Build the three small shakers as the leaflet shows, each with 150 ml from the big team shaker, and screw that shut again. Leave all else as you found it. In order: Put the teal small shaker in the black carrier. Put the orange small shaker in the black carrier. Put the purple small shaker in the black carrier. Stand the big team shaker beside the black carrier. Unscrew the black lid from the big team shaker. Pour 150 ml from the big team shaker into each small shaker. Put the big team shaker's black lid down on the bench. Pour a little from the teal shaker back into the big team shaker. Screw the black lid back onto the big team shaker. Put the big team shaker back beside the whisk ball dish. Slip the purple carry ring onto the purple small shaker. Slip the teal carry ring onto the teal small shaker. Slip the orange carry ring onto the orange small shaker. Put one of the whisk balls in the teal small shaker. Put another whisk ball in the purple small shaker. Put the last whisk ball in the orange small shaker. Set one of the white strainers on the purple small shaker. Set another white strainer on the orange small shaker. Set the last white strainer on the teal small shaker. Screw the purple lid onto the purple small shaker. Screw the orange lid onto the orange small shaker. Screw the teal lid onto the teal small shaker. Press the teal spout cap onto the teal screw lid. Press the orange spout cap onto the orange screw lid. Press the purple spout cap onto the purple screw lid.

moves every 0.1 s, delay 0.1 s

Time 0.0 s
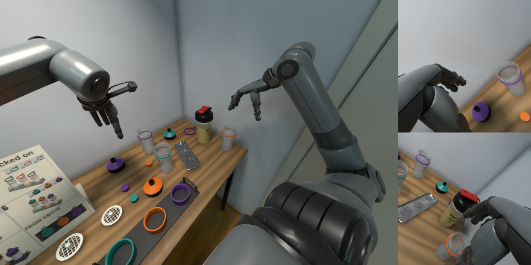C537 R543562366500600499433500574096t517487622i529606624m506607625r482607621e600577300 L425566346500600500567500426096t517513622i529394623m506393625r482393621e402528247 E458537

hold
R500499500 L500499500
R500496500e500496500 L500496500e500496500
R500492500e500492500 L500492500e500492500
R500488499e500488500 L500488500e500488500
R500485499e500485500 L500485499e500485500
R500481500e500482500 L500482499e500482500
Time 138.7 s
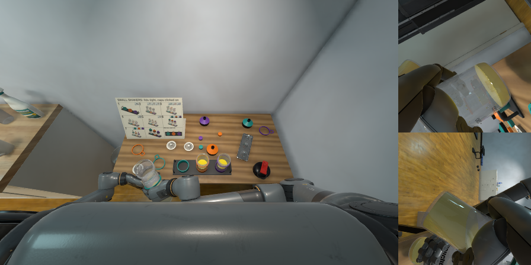C558 R452659279459576551422501437026t517522621i525567622m506562621r485569620e576613267 L438686302569523569431493572051t520491622i527419624m506428627r485423620e392600237 E500558

R491491510488500491500
R493493508490500492500i499483496r500496499
R495495506493500494500
R497495504494500495500
R498495503494500496500
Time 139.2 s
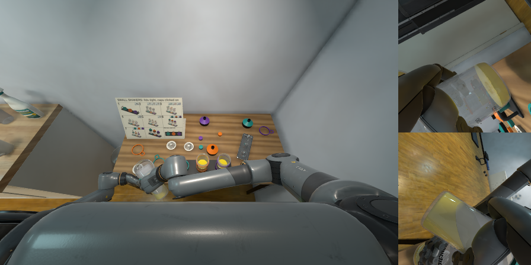C558 R448656283472589535423500436026t517522621i525568623m506562621r486568619e567606283 L438686302569523569431493572051t520491622i527419624m506428627r485423620e392600237 E500558

R498496502494500496500
R499498502495500496500
R499498502496500497500t504536488i498476494m500493500r500498500
R499497501497500497500
R499497500497500497500
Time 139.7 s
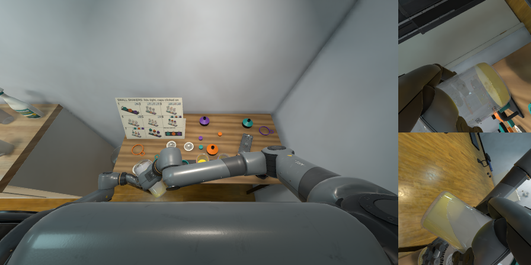C558 R447654284479594526423500436025t517522621i525568623m506559621r486568619e562603288 L438686302569523569431493572051t520491622i527419624m506428627r485423620e392600237 E500558

Rt504537487i498474492m500496498
R500499500499500499500
hold
hold
hold
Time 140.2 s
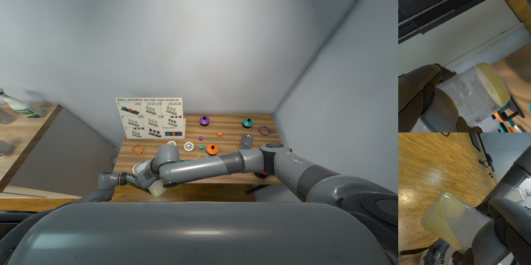C558 R447654284481595523423500436024t517522621i525567623m506558621r485568619e561602289 L438686302569523569431493572051t520491622i527419624m506428627r485423620e392600237 E500558

hold
hold
hold
hold
R501499500
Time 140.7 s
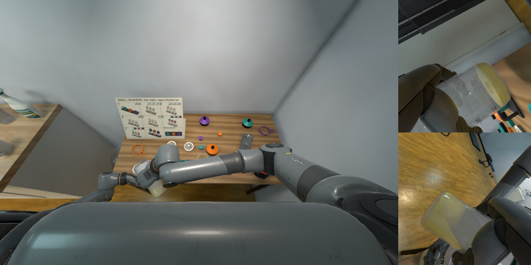C558 R447654284481595523423500436024t517522621i525567623m506558621r485568619e561602289 L438686302569523569431493572051t520491622i527419624m506428627r485423620e392600237 E500558

R502499499499500499500
R502498498498500498500
R502497498497500498500
R502497498497500498500
R502498498497500498500
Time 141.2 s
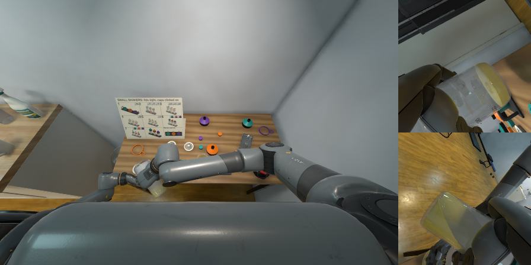C558 R447653284483596521423500436024t517522621i525567623m506558621r485568619e561602290 L438686302569523569431493572051t520491622i527419624m506428627r485423620e392600237 E500558

hold
R501499499498500499500
R500498499498500498500
R500498499
hold
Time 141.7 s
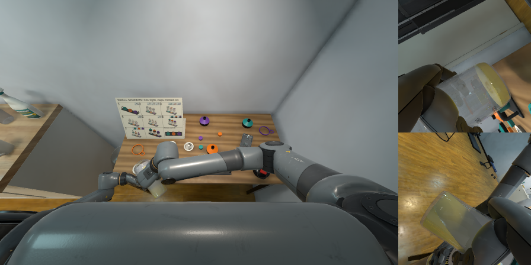C558 R448653283486598517423500436024t517522621i525567623m506558621r485568619e560601290 L437686302569523569431493572051t520491622i527419624m506428627r485423620e392600237 E500558

hold
hold
hold
hold
hold
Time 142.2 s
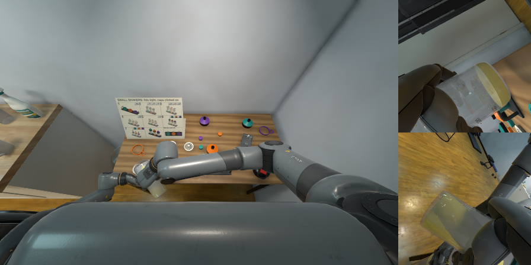C558 R448653283486598517423500436024t517522621i525567623m506558621r485568619e560601291 L438686302569523569431493572051t520491622i527419624m506428627r485423620e392600237 E500558

hold
hold
hold
R501499500499500499500
hold
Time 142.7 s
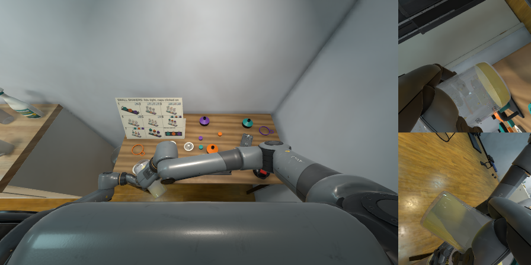C558 R448653283486598517423500436024t517522621i525567623m506558621r485568619e560601291 L438686302569523569431493572051t520491622i527419624m506428627r485423620e392600237 E500558

hold
R500498499499500500500
hold
hold
hold
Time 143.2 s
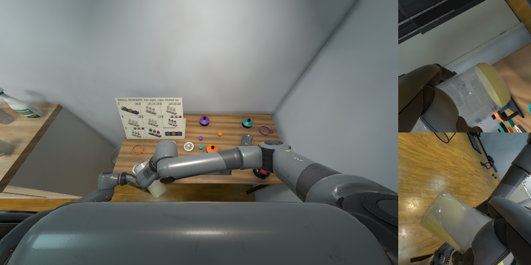C558 R448653283487598515423500436024t517522621i525567623m506558621r485568619e560601291 L438686302569523569431493572051t520491622i527419624m506428627r485423620e392600237 E500558

hold
hold
hold
R500499500499500499500
hold
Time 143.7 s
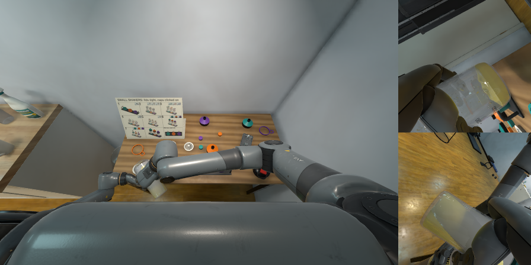C558 R448653283487598515423500436024t517522621i525567623m506558621r485568619e560600291 L438686302569523569431493572051t520491622i527419624m506428627r485423620e392600237 E500558

R500499500499500499500
hold
hold
hold
hold
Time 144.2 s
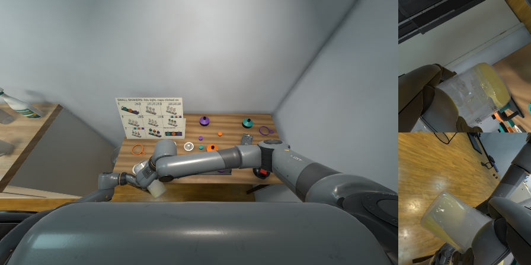C558 R448653283489598514423500436024t517522621i525567623m506558621r485568619e559600291 L438686302569523569431493572051t520491622i527419624m506428627r485423620e392600237 E500558

hold
hold
hold
R501499499499500499500
R501498499
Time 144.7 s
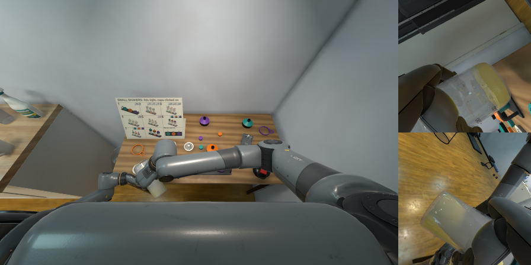C558 R448653283489598514423500436024t517522621i525567623m506558621r485568619e559600291 L438686302569523569431493572051t520491622i527419624m506428627r485423620e392600237 E500558

R500498500
hold
hold
hold
hold
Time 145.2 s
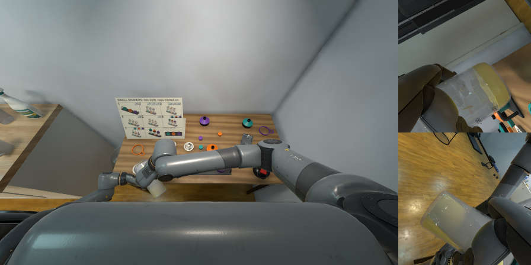C558 R448652283489599513423500436024t517522621i525567623m506558621r485568619e559600292 L438686302569523569431493572051t520491622i527419624m506428627r485423620e392600237 E500558

hold
hold
R500500500501500501500
R500501500503500503500
R500503501505500504500
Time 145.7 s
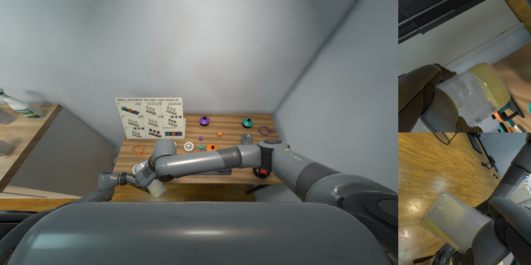C558 R448652283489598514423500436024t517522621i525567623m506558621r485568619e559600291 L438686302569523569431493572051t520491622i527419624m506428627r485423620e392600237 E500558

R499503502506500505500
R498503502507500506500
R499502501507500506500
R500501500505500504500
hold
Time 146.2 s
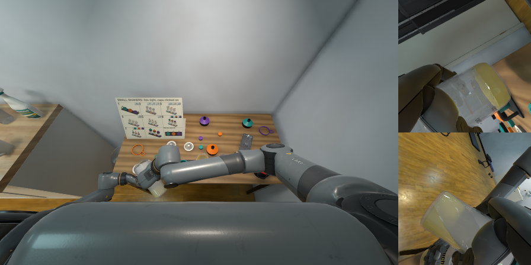C558 R447654284479595525423500436024t517522621i525567623m506558621r485568619e562602288 L438686302569523569431493572051t520491622i527419624m506428627r485423620e392600237 E500558

hold
hold
hold
hold
hold
